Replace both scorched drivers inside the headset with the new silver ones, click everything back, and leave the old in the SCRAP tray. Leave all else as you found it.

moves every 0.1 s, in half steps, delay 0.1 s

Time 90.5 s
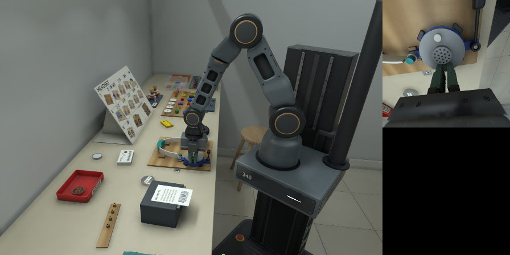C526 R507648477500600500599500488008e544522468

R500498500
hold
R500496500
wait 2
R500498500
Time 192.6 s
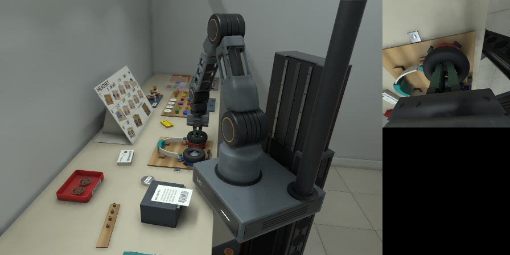C526 R513643521500600500599500488011e529523476

R500510500
R500512500
R498510500
hold
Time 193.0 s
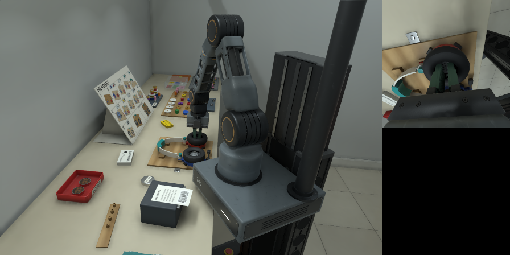C526 R513644521500600500599500488011e529524477

R500502500
hold
hold
R500500500
R500500500500500500495
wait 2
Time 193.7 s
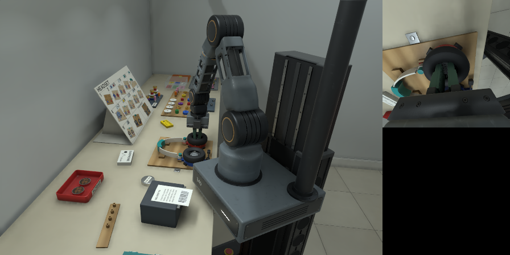C526 R513645521500600500599500488011e529524478

hold
R498498500500500500505
hold
R500498500
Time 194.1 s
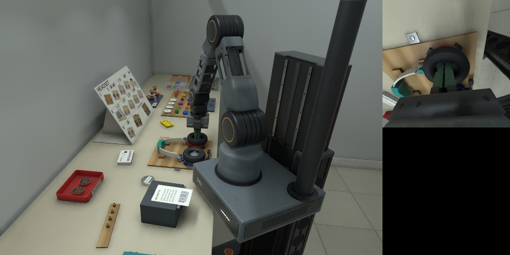C526 R513645521500600500599500488002e529524478

R500494500
R500488500
R500484500
R500486500500500500540
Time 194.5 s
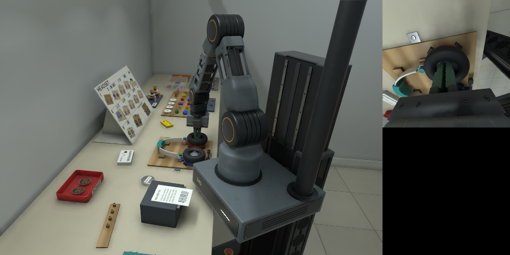C526 R512643521500600500599500488004e529524477

R500492500500500500540
R500498500500500500537
hold
hold
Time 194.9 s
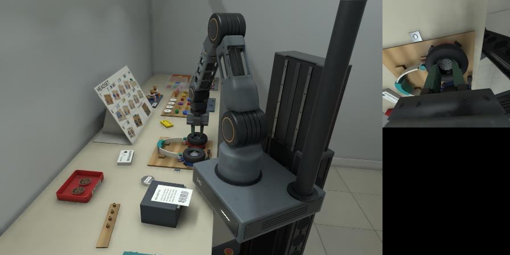C526 R512641521500600500599500488031e530523475

hold
hold
hold
hold
hold
